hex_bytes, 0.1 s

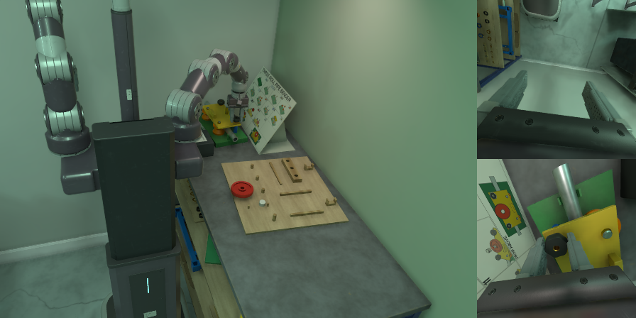R 68 977 1714, 0 100 0, -97 0 -23, 36. L -613 716 1395, 0 100 0, -95 0 -32, 94. Base. Camera 1082, 5 58 81, 100 -8 0

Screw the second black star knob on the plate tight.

7FF8007FB805804AA1FFF800800800800800800000800800800
